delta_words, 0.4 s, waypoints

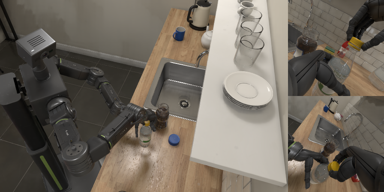R 48 970 683, -1 100 1, 71 0 70, 24, tips 13 23 104, 17 59 105, 3 60 105, -10 55 102, -24 56 92. L 50 1066 683, 37 34 -86, -92 0 -40, 81, tips 13 12 103, 17 -90 104, 3 -91 105, -10 -91 101, -23 -87 86. Camera 1184, 3 75 66, 100 -4 0

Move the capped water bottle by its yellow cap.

R up 21 near 5 tipaway 0 close 15t502526490i500484496m501491497r500500500l500500500 L left 11 up 5 away 26 tipnear 1t500505497i500495497m500495497r500495497l500495497
